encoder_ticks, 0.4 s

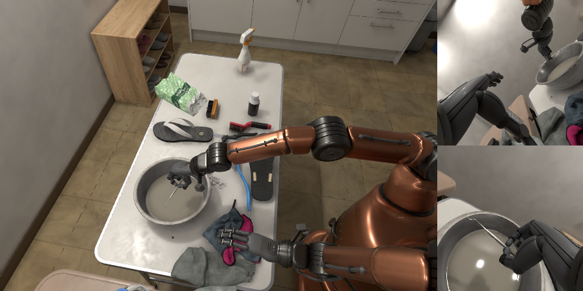R joints -17 75 -26 47 -4 16 35, 760 -51 130, 19 25 -95, 96 -27 13, 0, tips 14 27 90, 16 39 91, 6 38 54, -8 36 48. L joints -6 33 -6 134 2 -59 -18, 529 130 203, 58 -5 -81, -81 7 -58, 81, tips 13 31 89, 17 -110 89, 4 -110 91, -11 -111 88. Torso joints 32. Camera 551 380 947, 10 -61 -79, -98 -17 1
1855,2903,1758,2580,1999,2235,2446,0,14,27,90,16,39,91,6,38,54,-8,36,48,1979,2419,1982,3577,2071,1380,1841,81,13,31,89,17,-110,89,4,-110,91,-11,-111,88,32

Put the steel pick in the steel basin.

1884,2973,1762,2533,2002,2207,2446,0,14,30,89,18,34,87,5,38,54,-8,36,48,1979,2418,1982,3577,2072,1380,1841,81,13,31,89,17,-110,89,4,-110,91,-10,-111,88,32
